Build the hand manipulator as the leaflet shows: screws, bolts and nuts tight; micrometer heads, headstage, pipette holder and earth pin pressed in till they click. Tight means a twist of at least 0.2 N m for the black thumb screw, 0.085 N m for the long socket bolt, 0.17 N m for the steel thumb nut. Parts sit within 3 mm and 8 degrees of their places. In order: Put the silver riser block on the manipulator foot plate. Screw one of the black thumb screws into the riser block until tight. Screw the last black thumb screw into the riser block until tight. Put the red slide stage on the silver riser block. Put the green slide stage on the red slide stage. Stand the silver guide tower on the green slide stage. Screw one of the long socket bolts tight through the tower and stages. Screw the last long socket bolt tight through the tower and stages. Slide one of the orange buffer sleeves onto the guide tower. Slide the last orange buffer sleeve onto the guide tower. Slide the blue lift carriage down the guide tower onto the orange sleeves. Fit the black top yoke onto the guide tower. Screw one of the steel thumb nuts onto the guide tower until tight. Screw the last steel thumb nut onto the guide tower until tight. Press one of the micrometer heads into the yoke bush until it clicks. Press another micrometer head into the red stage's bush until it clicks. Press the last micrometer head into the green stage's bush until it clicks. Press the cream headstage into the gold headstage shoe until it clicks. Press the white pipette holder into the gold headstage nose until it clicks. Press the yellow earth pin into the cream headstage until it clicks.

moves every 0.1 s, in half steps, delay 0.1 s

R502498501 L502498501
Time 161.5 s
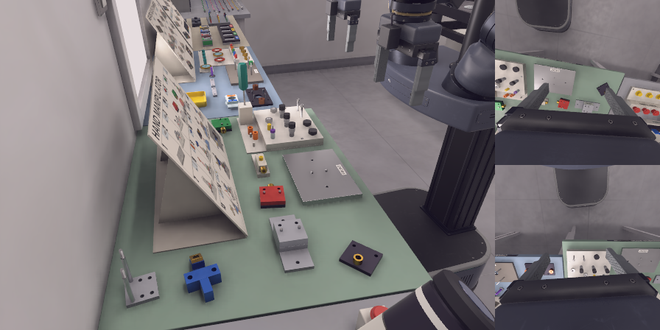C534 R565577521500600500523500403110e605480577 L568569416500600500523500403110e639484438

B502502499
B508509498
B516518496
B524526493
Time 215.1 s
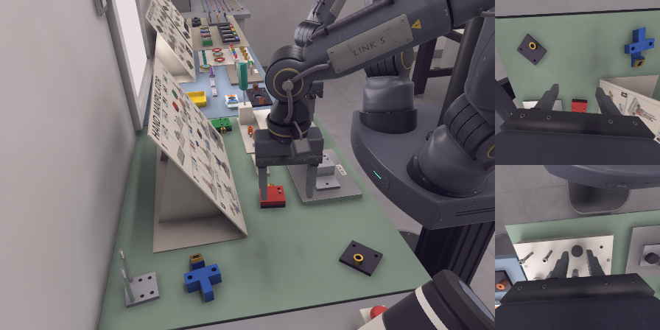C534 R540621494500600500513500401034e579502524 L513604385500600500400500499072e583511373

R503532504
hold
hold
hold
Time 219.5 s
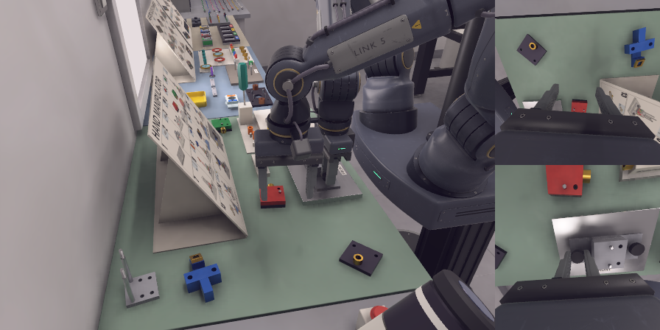C534 R542625424500600500487500599024e547519486 L513604385500600500400500499072e583511373

hold
R501502503
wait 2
R501502503500546500500
R501502503500590500500
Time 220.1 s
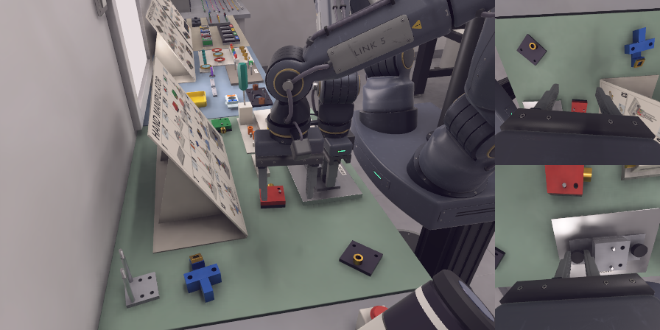C534 R542626423500600500490500600024e548519485 L513604385500600500400500499072e583511373

R501502503500608500500
R501502503500610500500
R500502504500610500500
R500500504500610500500
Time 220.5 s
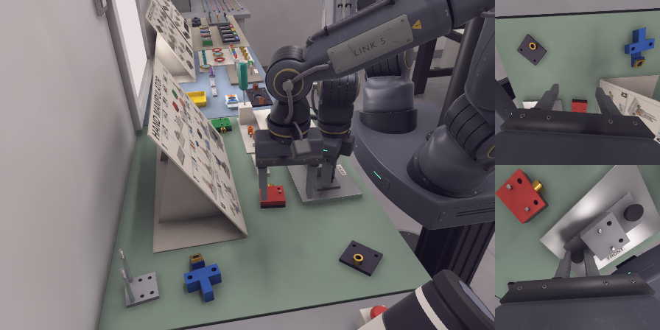C534 R542626423500600500563500577024e555516481 L513604385500600500400500499072e583511373

R500500504500610500500
R500500504499610502500
R500500504499610502500e543490474
R502500505500612500500
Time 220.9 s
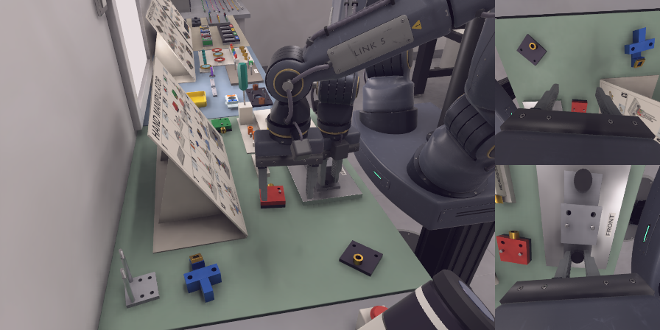C534 R542626423500600500600500509024e562513476 L513604385500600500400500499072e583511373

R502500505500612500500
R502500505500610500500
R502500505500612500500
R503500504500612500500
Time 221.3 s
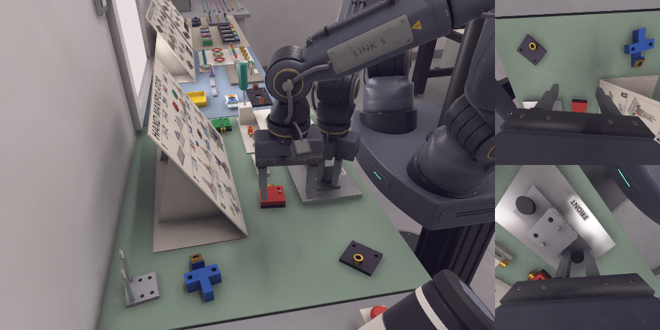C534 R542626423500600500576500435024e571512471 L513604385500600500400500499072e583511373

R503500504500612500500
R503500504499610502500
R503500504499610502500
R503500504500612500500e545508466
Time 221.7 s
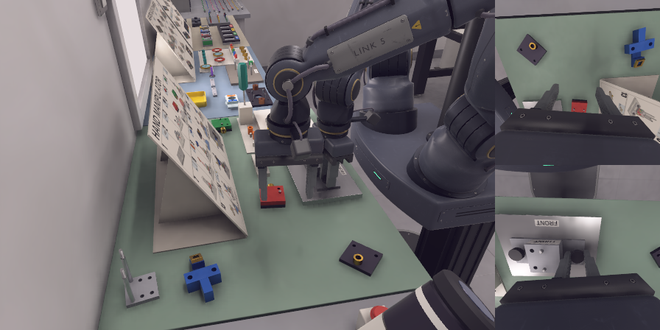C534 R542626423499600500496500400024e579512466 L513604385500600500400500499072e583511373

R503500504498612499500
R503500504497608501500
R503500504500610500500
R503500504500610500500
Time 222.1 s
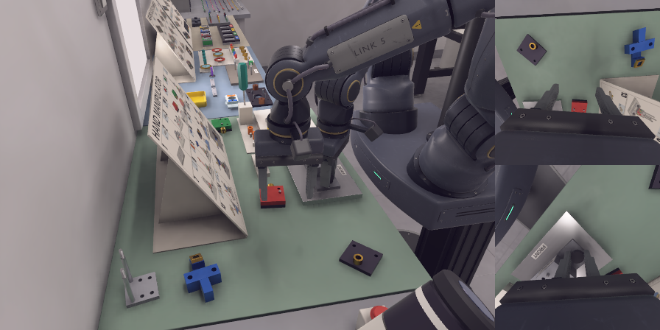C534 R542626424500600500432500427024e588515459 L513604385500600500400500499072e583511373

R503500504499610502500
R501500503499604502500
R501500503500566500500
hold
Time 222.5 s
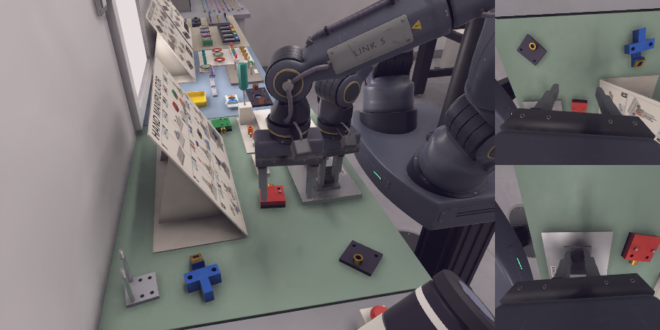C534 R542626424500600500400500493024e594518454 L513604385500600500400500499072e583511373

R501500503499504502500
hold
hold
R501500503500500500510
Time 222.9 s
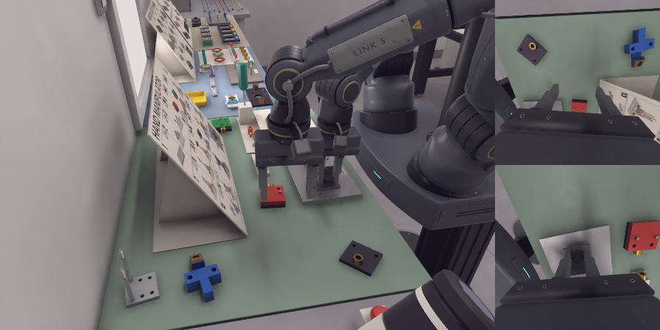C534 R542626424500600500400500498024e595518454 L513604385500600500400500499072e583511373

R501500503500500500508
hold
hold
R502498501499492502500
R502498501500454500500
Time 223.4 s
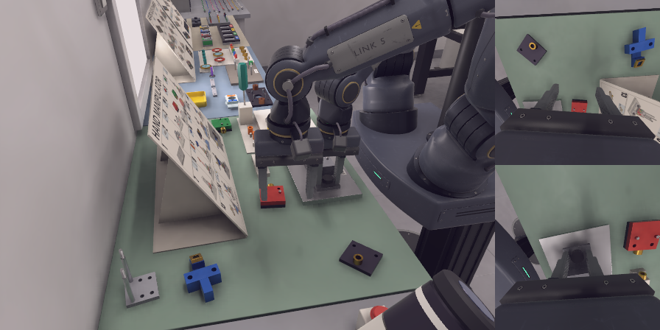C534 R542626424499600500400499496032e595518454 L513604385500600500400500499072e583511373

R502498501500416500500
R501498503500396500500e466484524
R502498501500392500500
R502500501500392500500
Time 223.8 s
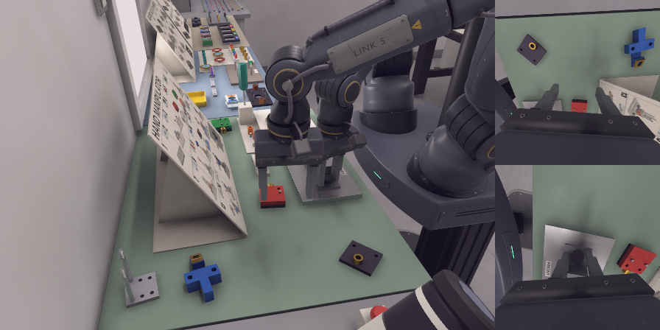C534 R542626424500600500427500432032e588515459 L513604385500600500400500499072e583511373

R501498503500394500500
R503498504500394500500
R502498501500394500500
R502500501502394501500
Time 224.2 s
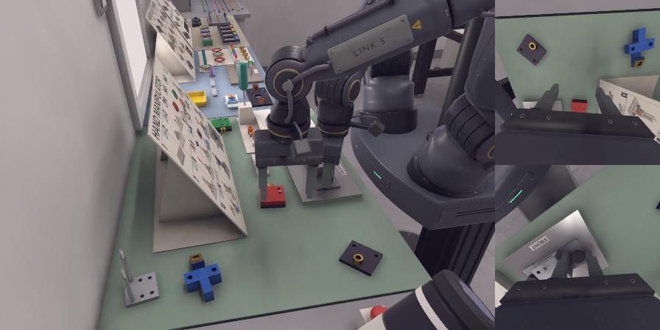C534 R542626424500600500487500401032e579512466 L513604385500600500400500499072e583511373

R501498503502392501500
R501498503500392500500
R501498503500394500500
R502500501500394500500
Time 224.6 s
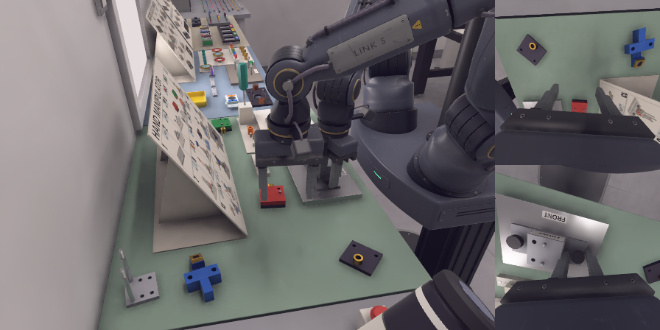C534 R542626424499600500569500428032e570512471 L513604385500600500400500499072e583511373

R502500501500392500500
R501498503500394500500
R501498503502394501500e469508518
R502498501502392501500
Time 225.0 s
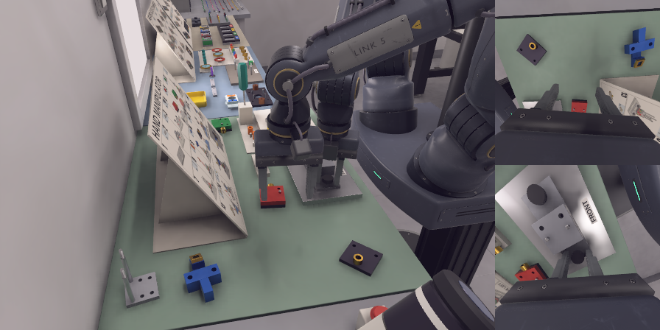C534 R542626424499600500600501500032e562513476 L513604385500600500400500499072e583511373

R502500501500392500500
R501500503500392500500
R501500503500392500500
R502498501500392500500
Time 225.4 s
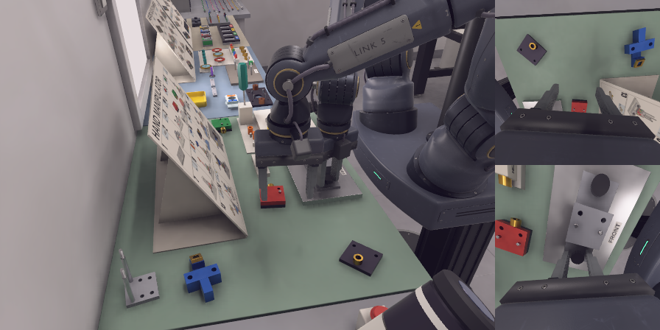C534 R542626424499600500577501564032e555516481 L513604385500600500400500499072e583511373

R502498501500392500500
R504498502502392501500
R501500503502392501500
R502500501500394500500e471518515
